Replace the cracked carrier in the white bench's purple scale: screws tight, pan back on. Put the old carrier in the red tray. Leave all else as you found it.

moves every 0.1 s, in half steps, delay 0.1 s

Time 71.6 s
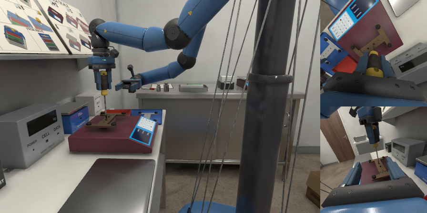C515 R455540489476506403403500524070e534507510 L442535451500600500415500447032e515485419

L500500498500608500500
L500506500500568500500
L500512500500516500500
L502510500500454500500
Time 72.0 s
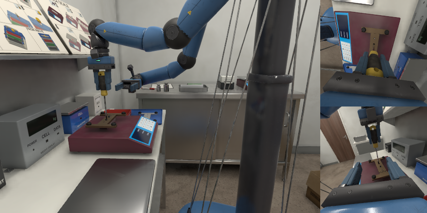C515 R455540489476506403403500524070e534507510 L442536451500600500402500518032e514485419

L502504500500406500500
L502504500500386500500
L502504500500380500500
L502504502500380498500
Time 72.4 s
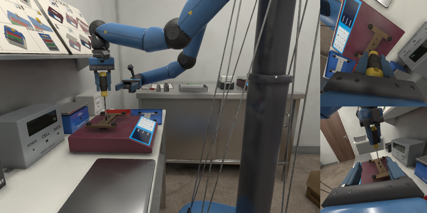C515 R455540489476506403403500524070e534507510 L442536451499600500407500463032e515485419

L500504502500380498500
L500504500500380500500
L502504500500380500500
L500504500500380500500
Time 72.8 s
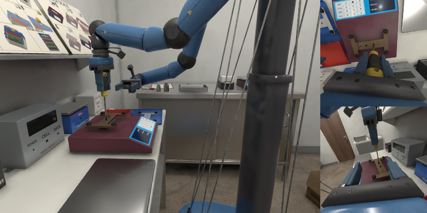C515 R455540489476506403403500524070e534507510 L442536451500600500483500401032e515485419

L500504500500380500500
L500504500500380500500
L500504500500380500500
L500504498500382500500
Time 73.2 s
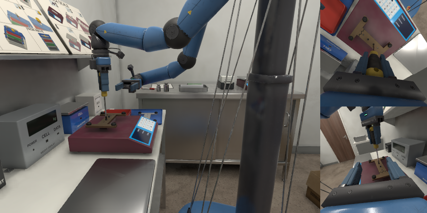C515 R455540489476506403403500524070e534507510 L442536451500600500558500419032e514484419

L500504498500390500500
L500498498500430500500
L500490500500482500500
L502490500498544500500
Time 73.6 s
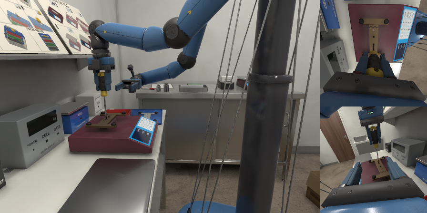C515 R455540489476506403403500524070e534507510 L441536451500600500598500478032e514485419

L502494500498594500500
L502498500500614500500
L502498500500616500500
L502500500500618500500
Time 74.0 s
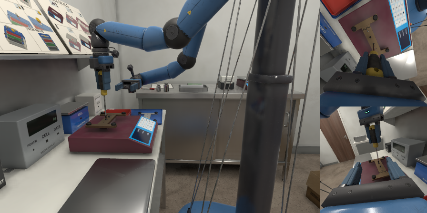C515 R455540489476506403403500524070e534507510 L442535451500600500570500429032e514485419

L502500500500618500500
L500498500500618500500
L500498498500618500500
L502498498500618500500
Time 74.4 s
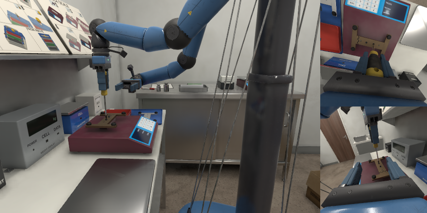C515 R455540489476506403403500524070e534507510 L442535451500600500488500401033e515485419

L502500500500618500500
L500500500500618500500
L500498498500618500500
L500498498500618500500
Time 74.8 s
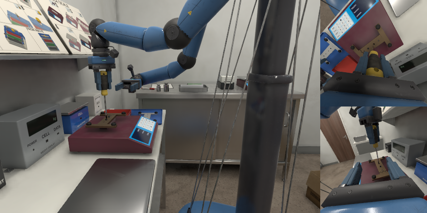C515 R455540489476506403403500524070e534507510 L442535451500600500415500448033e515485419

L500500500500608500500
L500506500500568500500
L500512500500516502500
L502510500500454502500
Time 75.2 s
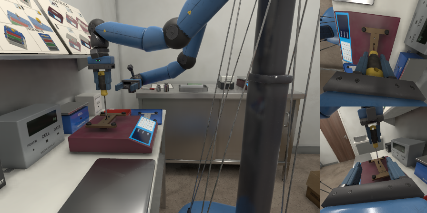C515 R455540489476506403403500524070e534507510 L442535451500600500402500518032e514485419

L502504500500406500500
L502504502500384498500
L500504502500380498500
L502504502500380498500
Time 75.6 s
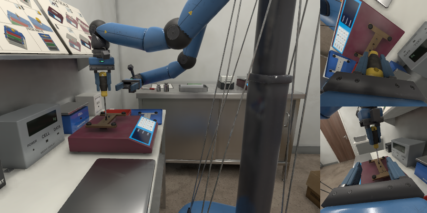C515 R455540489476506403403500524070e534507510 L442536451499600500407499462032e515485419

L502504500500380500500
L502504500500380500500
L500504500500380500500
L500504500500380500500
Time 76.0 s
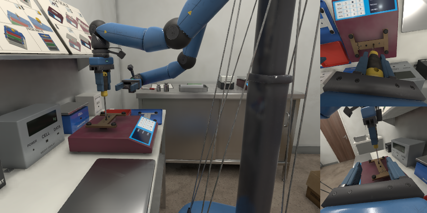C515 R455540489476506403403500524070e534507510 L442536451500600500472500404032e515485419

L500504500500380500500
L500504500500380500500
L500504500500380500500
L500504498500380500500
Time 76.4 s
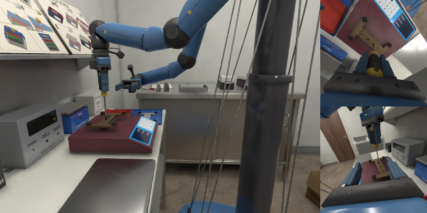C515 R455540489476506403403500524070e534507510 L442536451500600500558500418032e514484419

L500504498500388500500
L500504498500430500500
L500504500500474500500
hold
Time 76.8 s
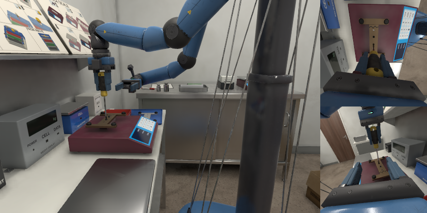C515 R455540489476506403403500524070e534507510 L441536451500600500598500478032e514484419

hold
L500498500
L502490500500508500500
L502490500500550500500
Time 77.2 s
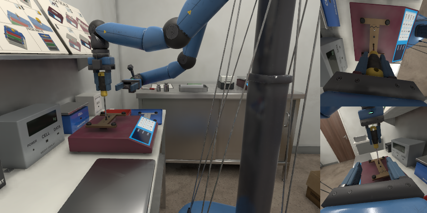C515 R455540489476506403403500524070e534507510 L441536451500600500598500480032e514484419

L502496500500594500500
L502498500500612500500
L502498500500616500500
L502498500500618500500
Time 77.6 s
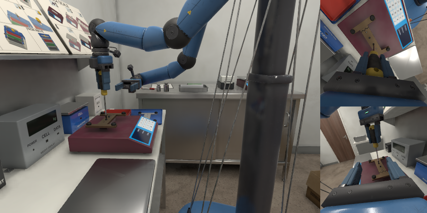C515 R455540489476506403403500524070e534507510 L442535451500600500553500415032e514485419

L500500500500618500500
L500500498500618500500
L502498498500618500500
L502498498500618500500
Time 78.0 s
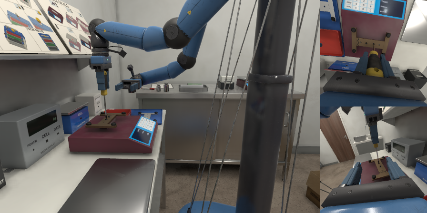C515 R455540489476506403403500524070e534507510 L442535451500600500477500403032e514485419

L502498500500618500500
L500498500500618502500
L500500500500618502500
L500500498500618500500
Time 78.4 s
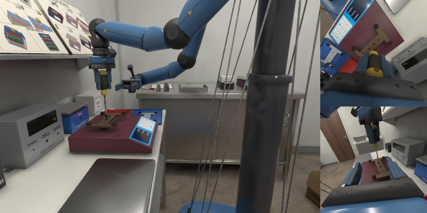C515 R455540489476506403403500524070e534507510 L442535451500600500410500457032e515485419

L500500498500610500500
L500506500500568500500
L500512500500514500500
L500508500500454500500
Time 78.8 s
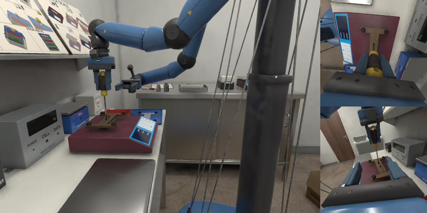C515 R455540489476506403403500524070e534507510 L441536451500600500402500519032e515485419

L502504500500406500500
L502504502500384500500
L502504502500380500500
L502504500500382500500
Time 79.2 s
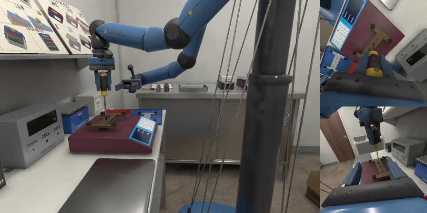C515 R455540489476506403403500524070e534507510 L442536451499600500412499452032e515485419

L500504500502380500500
L500504500502380500500
L500504502500380500500
L500504502500380500500
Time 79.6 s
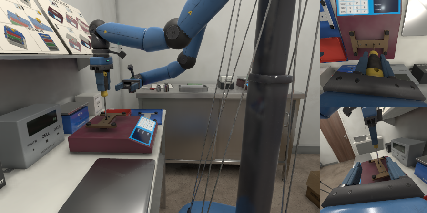C515 R455540489476506403403500524070e534507510 L442536451500600500483500401032e515485419

L500504500500380500500
L498504500500380500500
L498504500500380500500
L500504498500380500500
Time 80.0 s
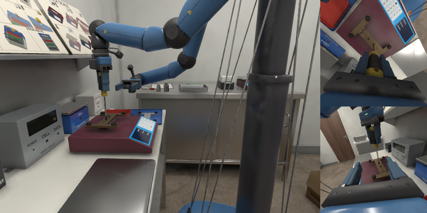C515 R455540489476506403403500524070e534507510 L441536451500600500574500433032e514484419

L500504498500388500500
L500498498500430500500
L502490498500482500500
L502490500500544500500
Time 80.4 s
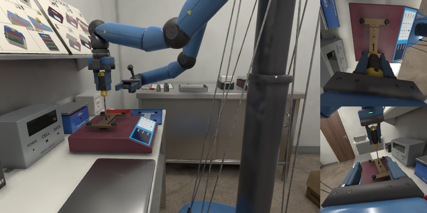C515 R455540489476506403403500524070e534507510 L441536451500600500598500479032e514484419

L502494500500594500500
L502498500500614500500
L502498500500618500500
L502500500500618500500
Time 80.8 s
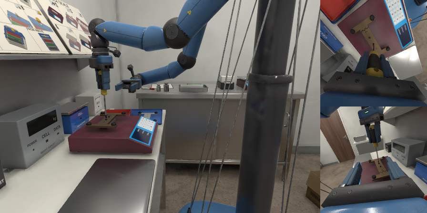C515 R455540489476506403403500524070e534507510 L442535451500600500553500415032e514484419

L500500500500616500500
L500498500500616500500
L502498500500618500500
L502498500500618500500
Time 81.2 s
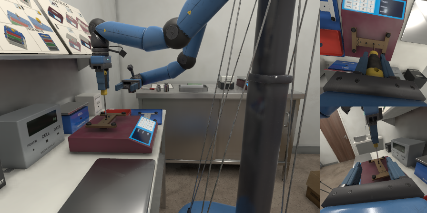C515 R455540489476506403403500524070e534507510 L442535451500600500467500406032e514485419

L502500498500618500500
L500498498500618500500
L500498498500618500500
L500498500500618500500
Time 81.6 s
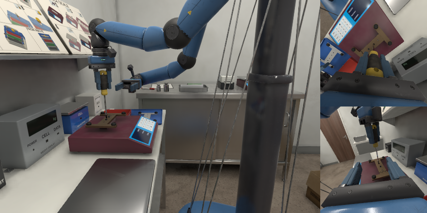C515 R455540489476506403403500524070e534507510 L442535451500600500410500457032e514485419

L500502500500610500500
L500508500500568500500
L500512500500516502500
L502508500500454500500
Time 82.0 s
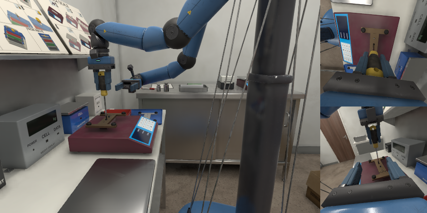C515 R455540489476506403403500524070e534507510 L441536451500600500402500518032e515485419

L502504500500406500500
L502504500500384500500
L502504500500380500500
L500504500500380498500
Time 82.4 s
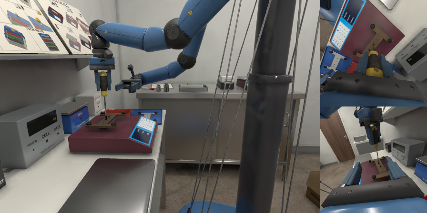C515 R455540489476506403403500524070e534507510 L442536451499600500412499452032e515485419

L500504500502380500500
L502504500500380500500
L500504502500380500500
L500504500500380500500
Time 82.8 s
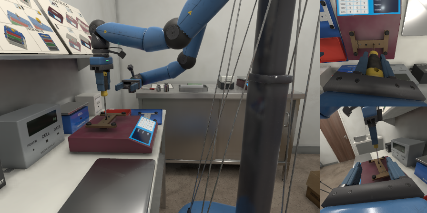C515 R455540489476506403403500524070e534507510 L442536451500600500494500400032e514485419

L500504500500380500500
L500504500500380500500
L500504500500380500500
L500504500500380500500
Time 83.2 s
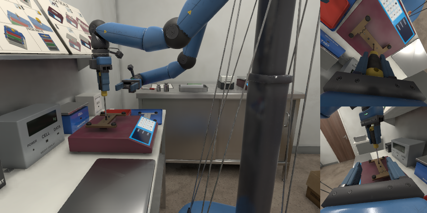C515 R455540489476506403403500524070e534507510 L442536451500600500566500425032e514484419

L500504498500388500500
L500504498500430500500
L500504498500474500500
hold
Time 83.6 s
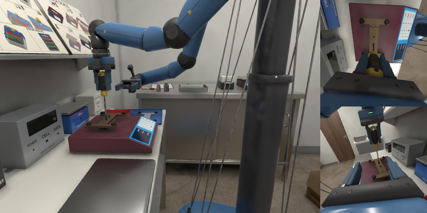C515 R455540489476506403403500524070e534507510 L441536451500600500598500480032e514484419

hold
L500498500
L500490500500506500500
L500490500500548500500
L502494500500594500500
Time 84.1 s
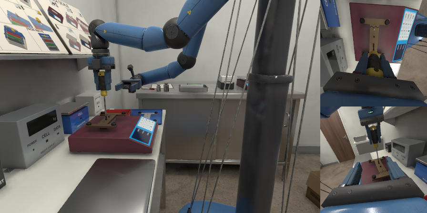C515 R455540489476506403403500524070e534507510 L441535451500600500598500478032e514484419

L504498499500614500500
L502498500500618500500
L502500500500618500500
L500500500500616500500
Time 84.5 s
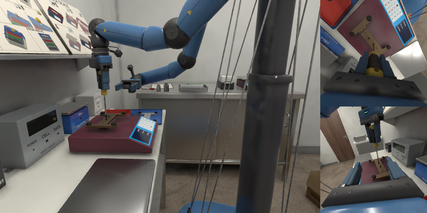C515 R455540489476506403403500524070e534507510 L442535451500600500553500415032e514484419

L500500500500618500500
L502498498500618500500
L502498498500618500500
L502498498500618500500
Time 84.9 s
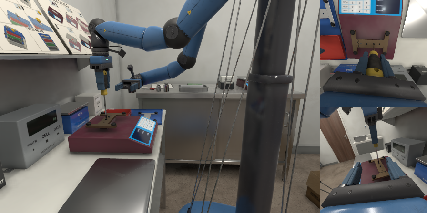C515 R455540489476506403403500524070e534507510 L442535451500600500466500406032e514485419

L500498500500616502500
L500500500500618502500
L500500500500618500500
L500500498500610500500
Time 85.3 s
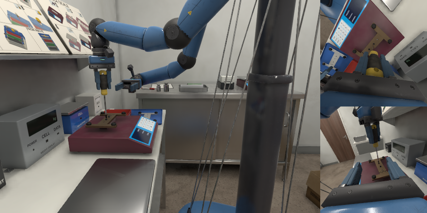C515 R455540489476506403403500524070e534507510 L442535451500600500405500468032e515485419

L500506498500568500500
L500512500500514500500
L502508502500454500500
L502504502500406500500
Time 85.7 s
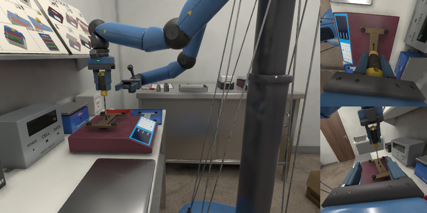C515 R455540489476506403403500524070e534507510 L441536451500600500401500517032e514485419

L502504502500386500500
L502504500500380498500
L500504500500380500500
L500504500500380500500
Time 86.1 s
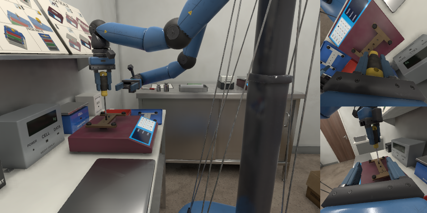C515 R455540489476506403403500524070e534507510 L442536451500600500418500442032e515485419

L500504500500380500500
L500504500500380500500
L500504500500380500500
L500504500500380500500
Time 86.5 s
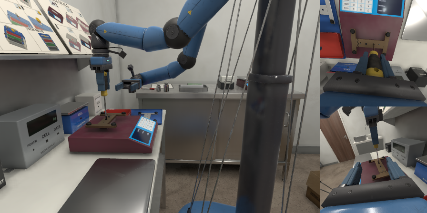C515 R455540489476506403403500524070e534507510 L442536451500600500505500400032e514484419

L500504500500380500500
L500504500500380500500
L500504500500380500500
L500504500500388500500
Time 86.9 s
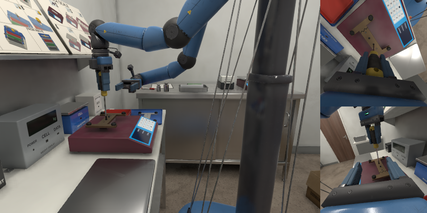C515 R455540489476506403403500524070e534507510 L441536451500600500574500433032e514484419

L500498500500430500500
L500490500500482500500
L500490500500544500500
L502494500500594500500
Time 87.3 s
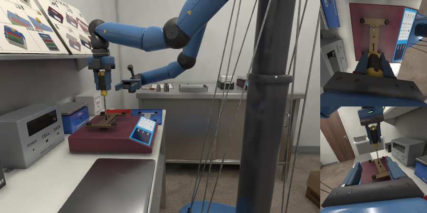C515 R455540489476506403403500524070e534507510 L441535451500600500598500478032e514484419

L504498499500614500500
L502498500500616500500
L502498500500618500500
L500500500500618500500
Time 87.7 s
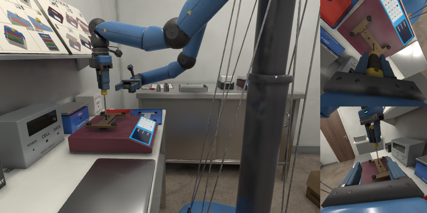C515 R455540489476506403403500524070e534507510 L442534451500600500553500415032e514484419

L500500498500618500500
L502498498500618500500
L502498498500618500500
L502500500500618500500
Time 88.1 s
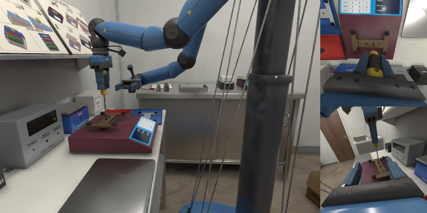C515 R455540489476506403403500524070e534507510 L442534451500600500456500410032e514485419

L500498500500618502500
L500498500500618502500
L500500498500618500500
L500500498500610500500
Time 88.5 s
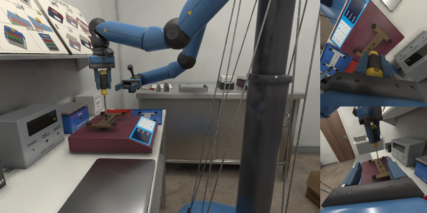C515 R455540489476506403403500524070e534507510 L442534451500600500405500468032e515485419

L500506500500568500500
L500512500500514500500
L500508500500454500500
L502504500500406500500
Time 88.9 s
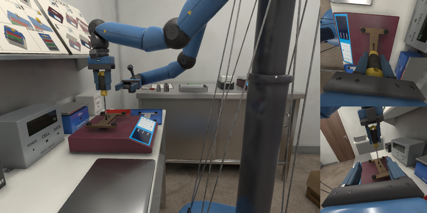C515 R455540489476506403403500524070e534507510 L441536451500600500402500517032e514485419

L502504502500384500500
L502504502500380500500
L502504502500380500500
L500504500500380500500
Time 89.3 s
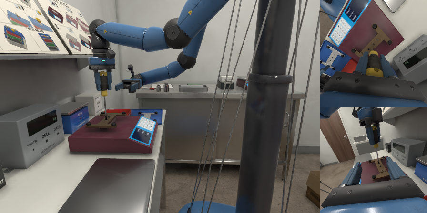C515 R455540489476506403403500524070e534507510 L442536451499600500418499442032e515485419

L500504500502380500500
L500504500502380500500
L500504500500380500500
L500504500500380500500
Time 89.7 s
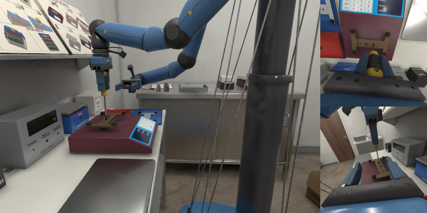C515 R455540489476506403403500524070e534507510 L442536451500600500506500400032e514485419

L500504500500380500500
L498504500500382500500
L498504500500382500500
L500504500500388500500
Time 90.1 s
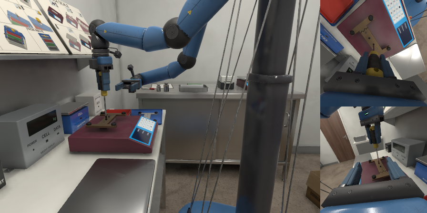C515 R455540489476506403403500524070e534507510 L441536451500600500581500442032e514484419

L500504498500430500500
L500504498500474500500
hold
hold
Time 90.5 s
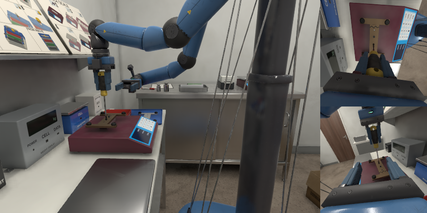C515 R455540489476506403403500524070e534507510 L441536451500600500598500480032e514484419

L500498500
L500490500500508500500
L500490500500550500500
L502494500500594500500
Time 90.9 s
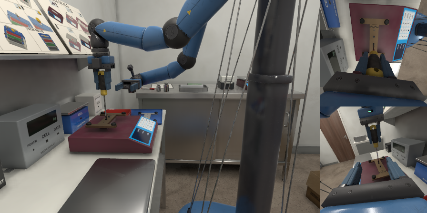C515 R455540489476506403403500524070e534507510 L441535451500600500596500473032e514484419

L504498499500612500500
L502498500500616500500
L502498500500618500500
L502500500500618500500
